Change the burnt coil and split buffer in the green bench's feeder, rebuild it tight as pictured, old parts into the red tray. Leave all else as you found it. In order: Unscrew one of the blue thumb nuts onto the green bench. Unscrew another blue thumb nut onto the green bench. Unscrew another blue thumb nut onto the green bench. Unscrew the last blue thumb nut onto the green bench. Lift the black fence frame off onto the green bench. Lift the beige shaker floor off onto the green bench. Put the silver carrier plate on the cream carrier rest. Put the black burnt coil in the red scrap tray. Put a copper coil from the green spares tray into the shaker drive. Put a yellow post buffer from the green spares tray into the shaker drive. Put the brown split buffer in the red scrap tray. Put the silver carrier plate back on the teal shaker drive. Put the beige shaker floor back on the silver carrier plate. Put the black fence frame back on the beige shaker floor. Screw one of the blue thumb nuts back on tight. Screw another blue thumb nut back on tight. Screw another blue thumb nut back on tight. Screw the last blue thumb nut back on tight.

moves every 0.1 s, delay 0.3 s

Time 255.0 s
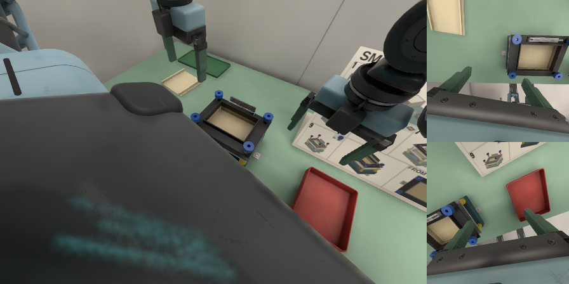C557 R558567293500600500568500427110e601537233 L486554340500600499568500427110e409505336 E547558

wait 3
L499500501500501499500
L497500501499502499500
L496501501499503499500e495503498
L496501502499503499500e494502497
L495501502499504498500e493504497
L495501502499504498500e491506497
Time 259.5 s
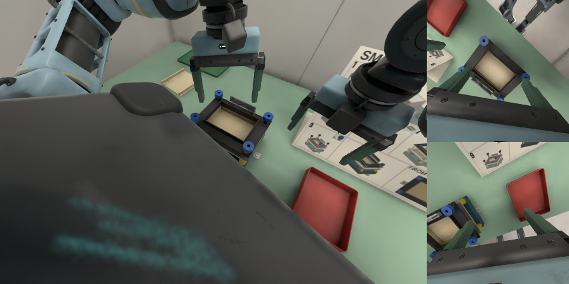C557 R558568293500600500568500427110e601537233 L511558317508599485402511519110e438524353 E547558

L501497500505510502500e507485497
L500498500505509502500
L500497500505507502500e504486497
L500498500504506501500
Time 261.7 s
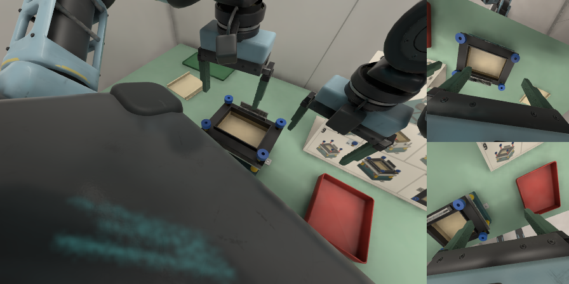C557 R558568293500600500568500427110e599537234 L512556316500600500412500547110e442511352 E547558

B492538496
B492538495
B492537495
B492535496
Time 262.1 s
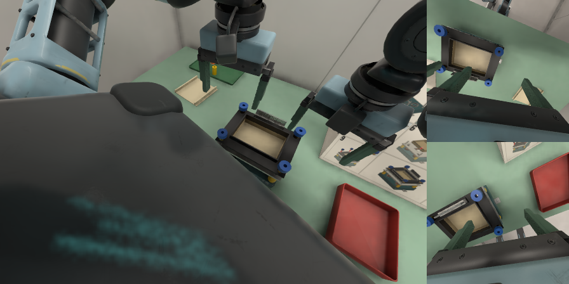C557 R558568293500600500568500427110e599537234 L512556316500600500412500547110e442511352 E547558

B492534496
B493532496
B494528497
B495525497
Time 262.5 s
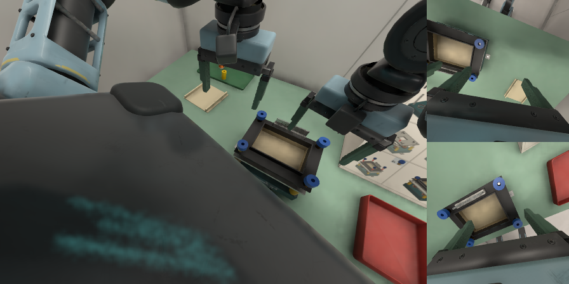C557 R558567293500600500568500427110e599537234 L512556316500600500412500547110e442511352 E547558

B495521497
B496516498
B497512499
B499507499
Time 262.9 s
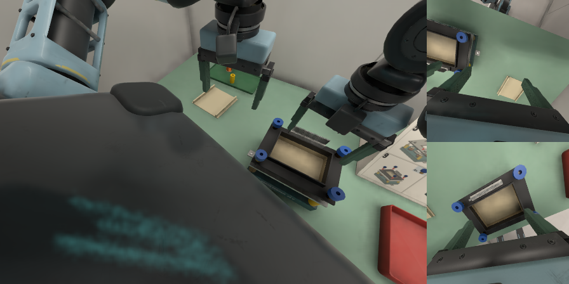C557 R558567293500600500568500427110e600537233 L512556316500600500412500547110e443511351 E547558

hold
hold
L501500499
hold
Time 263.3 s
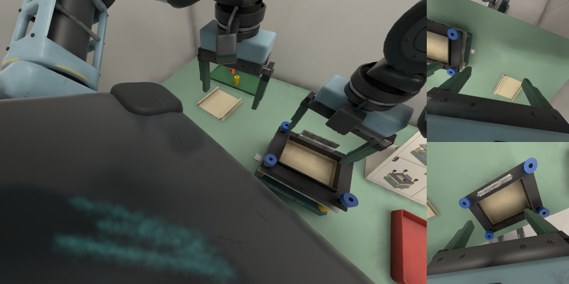C558 R558567293500600500568500427110e601537233 L512556316500600500412500547110e444511351 E547558

hold
hold
hold
hold
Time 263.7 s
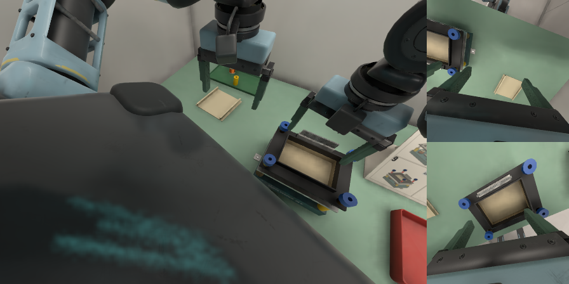C557 R558567293500600500568500427110e601537233 L512556316500600500412500547110e444511351 E547558

E489498
E463493
E429486
E398480
E378476
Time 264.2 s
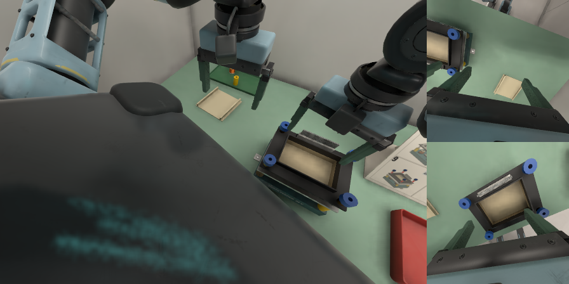C557 R557568294500600500570500428110e601537235 L510556316500600500411500545110e441512350 E546558

E374475
E386478
E414483
E449490
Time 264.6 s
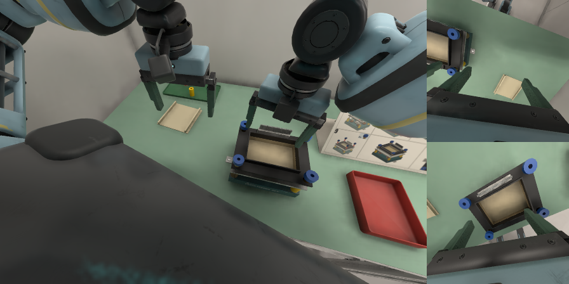C552 R527569310500600500593500463110e591538274 L475558311500600500400500505110e399513313 E521553

hold
hold
hold
hold
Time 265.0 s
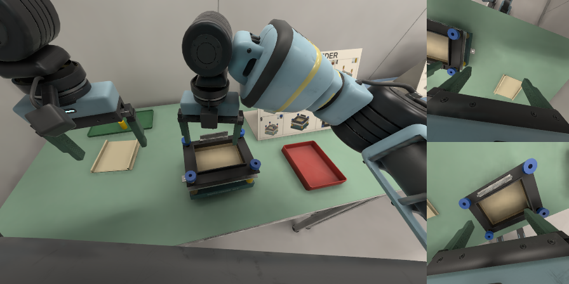C548 R498570312500600500600500498110e570540301 L449559295500600500405500469110e377514270 E501549

hold
hold
R509498508500521500478e514477498
R518495517500542500460e525459495 L502500500500503500481
R524492522500554501460e525466494 L514502499500516500500
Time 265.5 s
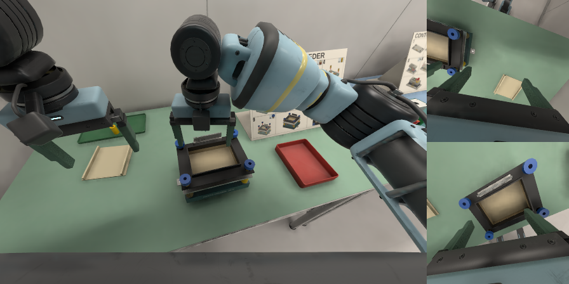C548 R496570312500600500600500500110e569540302 L448559294500600500405500468110e376514268 E500549

R525494523500557501460e521484495 L527505499500531500460
R526494524500558500462e518493496 L537506499500543501472
R525494523500558500475e516494496 L542507499500550501460
R523495521500558500500e514494496 L544507498500553500500
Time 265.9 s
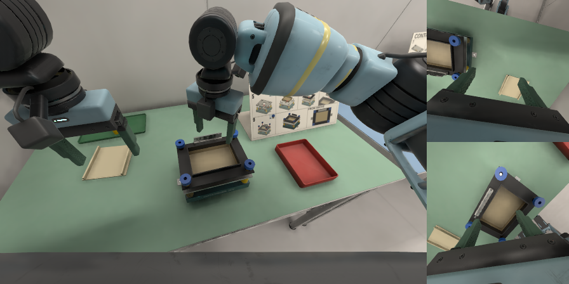C548 R505568320500600500575500434063e579527300 L454560294500600500400500491079e380514272 E500549

R520498518500554500500e513496496 L544507497500554500500
R515505514500539500500e509501498 L541509497500554500500
R511511511500521500500e507504499 L537510499500550499500
R506512506500508500500 L526514499500533499500
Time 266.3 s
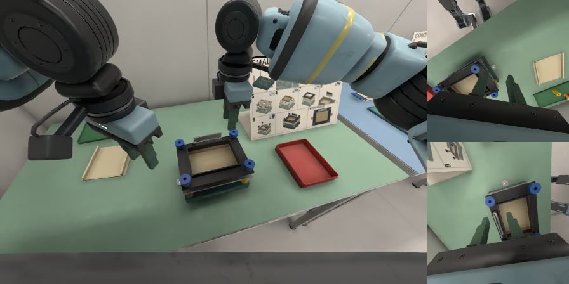C548 R515566329500600500500500400038e585525299 L472563293499600500422500563039e396514286 E500549

R502508502 L516516499500515500500
R499504500 L507514499500504500500
R499502500 L502509500
L499505500
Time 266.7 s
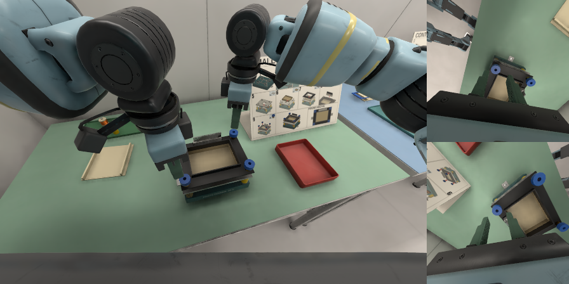C548 R518570332500600499481499402038e587526298 L484568292500600500463500593039e407518293 E500549

R500501500
L500501500
hold
hold
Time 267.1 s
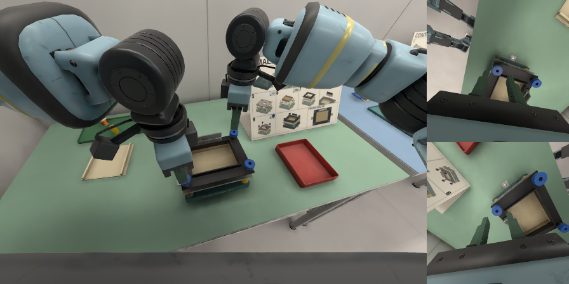C548 R518571332500600500481500402038e587527298 L484571292500600500463500593039e407520294 E500549

hold
R501505500 L502505501
R501511501501501500500 L503511501
R501516501 L503516501
R501518501 L502518501
R501518501 L501518501e502507502
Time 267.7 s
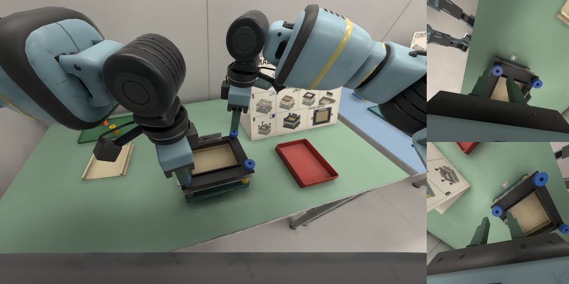C548 R518573332500600500481500402038e588528298 L485573292500600500463500593039e408521294 E500549

R500516500500500500494 L500516500501500500493e500505501
R500511500 L500511500e499505501
R500506500500496500482 L499506500500497500483e499502500
R500503500500480500500 L500502500500481500500e500499500
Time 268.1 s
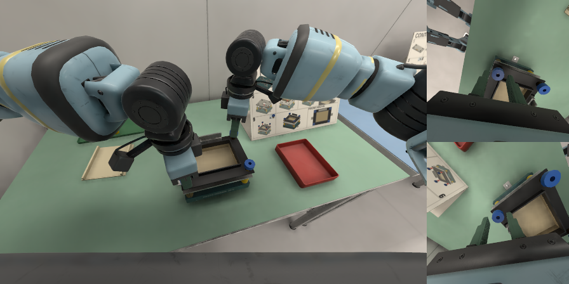C548 R518581333500600500481500402032e588532299 L486581292500600500463500593032e408525295 E500549

R500501500500462500500 L500501500500462499500
R500501500500449499500 L500501500500449499500e501494499
R500501500500442499500e500502500 L500501500500442499500
R500501499500440499500 L500501500500440499500
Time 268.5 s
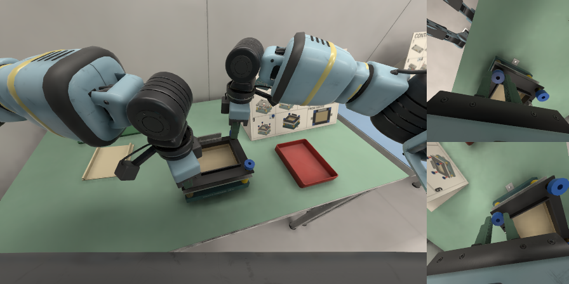C548 R518582333500600501509501400025e588533299 L486582293500600500439500579027e408525296 E500549

R500501499500440499500 L500501500500440499500
R500501499500440499500e500501500 L500501500500440499500e501492499
R500501499500440499500 L500501500500440499500
R500501499499440499500 L500501500500440499500e501491498
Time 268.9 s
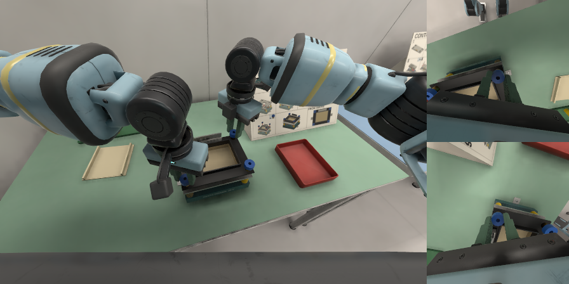C548 R518582333500600501582500442025e588535299 L485582293500600501400500505027e409521295 E500549

R501501499499439499500 L500501500500440499500
R501501499500439499500 L501501500500439498500e502490497
R501501499500440499500 L501501500500439498500
R501501499500440499500e500499500 L501501500501440499500e501488496
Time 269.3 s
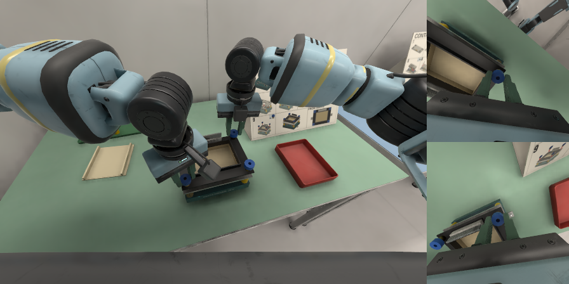C548 R518582333500600501596500527025e588535299 L485583293499600500433500426026e409517294 E500549

R501501499500440499500 L501501500501440499500
R501501499500440498500 L501500500500440499500e502488496
R501501499500440498500 L500500500500440499500
R501501500500440499500e500500500 L500500500500440499500e503487496
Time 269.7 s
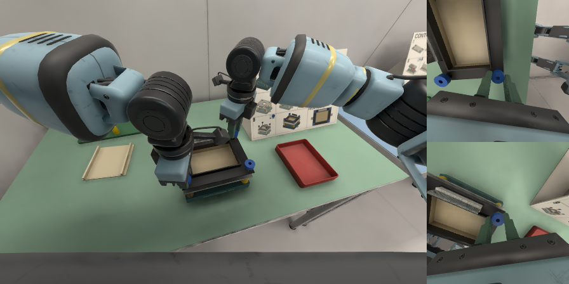C548 R518582333499600500540500592025e589536299 L486582292500600500516500401026e410512293 E500549

R501501500500440499500 L500500500500440499500
R502501500501440499500 L501500500500440499500e504486495
R501501500501440499500 L501500500500440499500
R501501500500440499500e502500499 L501500500500440499500
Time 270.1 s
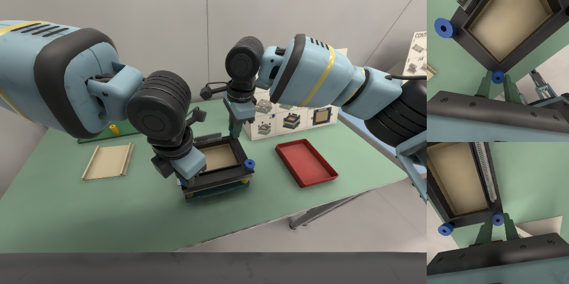C548 R518582333500600500454500589025e588536299 L485582292500600500587500451026e411507291 E500549

R501501500500440499500 L500500501500440499500
R501501500500440499500 L500500501500441499500e506484493
R501501500500441499500 L500500500500441499500
R501501500500445499500e500499500 L501500500501445499500
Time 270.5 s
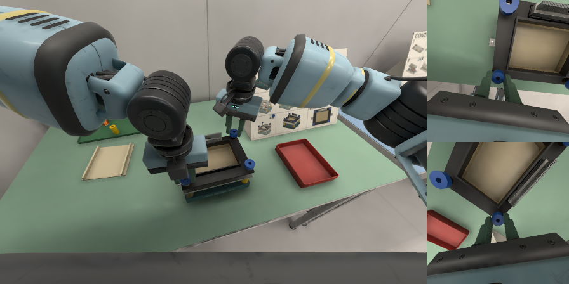C548 R518582333500600500402500520025e588536299 L485582292500600500593500537026e413501289 E500549

R501501500500456499514 L501500500501456499514
R501501500500491500509 L501500500501491499509
R500501500500528500500 L500500500500528500500e497506503
R500500501500550500500 L500500501500550501500
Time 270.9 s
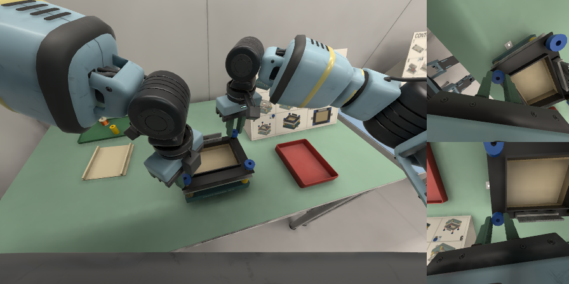C548 R519582333500600500417500445033e588537299 L485582292500600500540500592028e415495286 E500549

R499500500500557500500 L500500501500557501500
R500500500500559500500e500497500 L500501500500559501500e493515506
R500500500500560500500 L500500500500560500500
R500500500500560500500 L500500500500560501500e495513505
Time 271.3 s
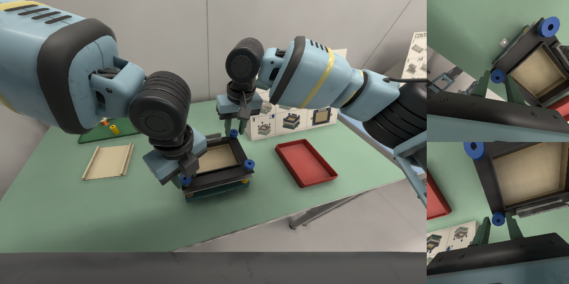C548 R519583333500600500400500501034e588537299 L486582292500600500585500553034e413500288 E500549

R500499500500560500500 L500500500500560501500
R500499500500560500500e500497500 L500500500500560501500e496512505
R500500500500560501500 L500500500500560501500
R500500500500560501500 L500501500500560501500e497511504
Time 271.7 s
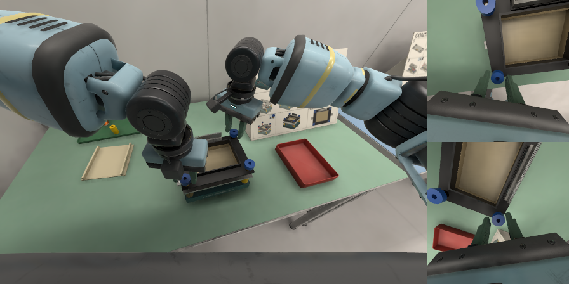C548 R518582332500600500438500578034e588536299 L486582292500600500595500467034e411506290 E500549

R500501500500560500500 L500501500500559501500
R500500500500560500500e499496500 L500500500500560501500
R500500500500560501500 L499500500500560501500
R500500500500560501500 L500500500500560501500e500510503
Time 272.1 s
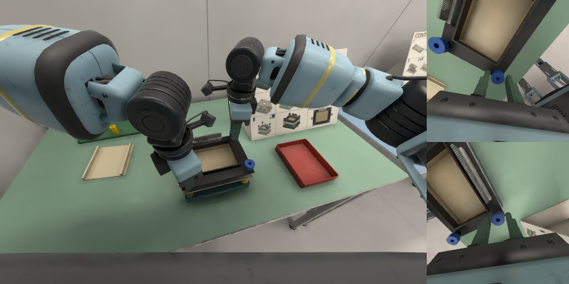C548 R518582333500600501522499598034e588536299 L486582292500600500534500406034e410511292 E500549

R500501500499560501500 L500501500500560501500
R500500500499560500500e500497500 L500500500500560501500e499509504
R500500500500560500500 L500500500500559501500
R500500500500560500500 L500500500500559501500e499507502
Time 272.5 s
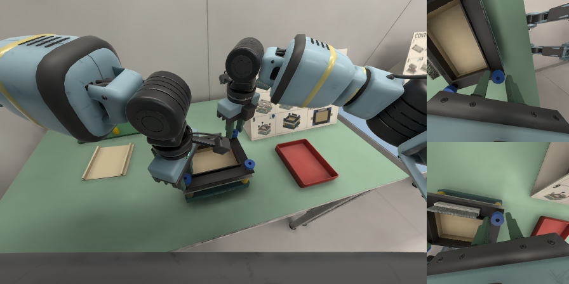C548 R518582333500600500590500544034e588535299 L485582292500600500448500414034e409517294 E500549

R500500500500560501500 L500500500500560501500
R500500500500559501500e502497499 L500500500500560501500
R500500500500559500500 L500501500500560501500
R500499500500560500500 L500500500500560501500e500508502
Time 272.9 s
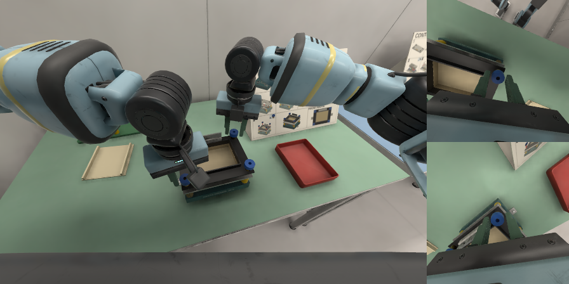C548 R519582333500600500591500458034e588534299 L485582292500600500401500486034e409520295 E500549

R500500500500559501497 L500500500500559501497
R500500500500555501507e501497499 L500500500500555501500e500506502
R500500500500548500500 L500501500499547501500
R500500500500529500500 L500500500499528500500
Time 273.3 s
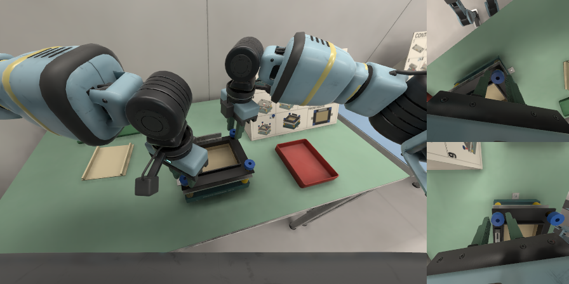C548 R519582333500600500526500403033e588533299 L486582292500600501426500568033e408524295 E500549

R500501500500510500500 L500500500500510500500
hold
L500500499500500500500
hold
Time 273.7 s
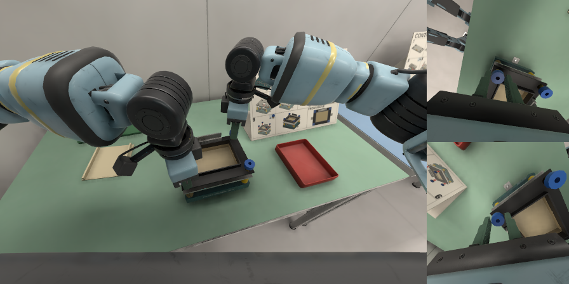C548 R519582333500600500480500402031e588533299 L485582292500600500463500593031e408526296 E500549

L500500500
hold
hold
R500500500500480500483 L500500500500480500483e500494499
R500500500500460500500 L500500500500460499500
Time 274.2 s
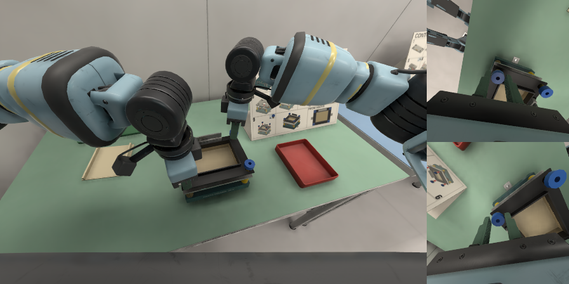C548 R519582333500600500481500402031e588533299 L485582292500600500463500593031e408526296 E500549

R500500500500448500500e500501500 L500500500500448499500
R500500500500443499500 L500500500500443499500
R500500499500440499500 L500500500500441500500e500490498
R500500499500440499500 L500500500500440499500
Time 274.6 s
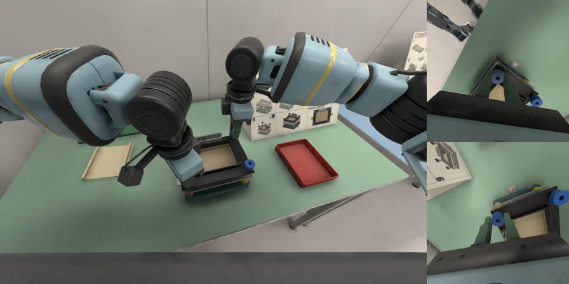C548 R519582333500600500529500404027e588533299 L485582292500600500424500565025e408524295 E500549

R500500499500440500500 L500500500500440499500e502491498
R500500499500440499500e500502501 L500500500500440499500
R500500499500440499500 L500500500501440499500
R501500499500440499500 L500500500501440499500
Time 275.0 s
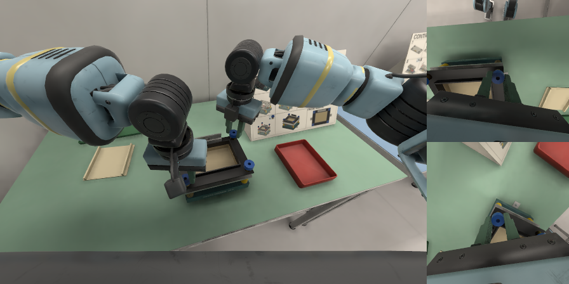C548 R518583333500600501592501462026e588535299 L485583292500600500402500482025e409521295 E500549

R501500499500440499500e500501500 L500500500500440499500e501489496
R501500499500440499500 L500500500500440499500
R501500499500440498500 L500500500501440499500
R501500499500440498500e499500500 L500500500501440499500e501489496
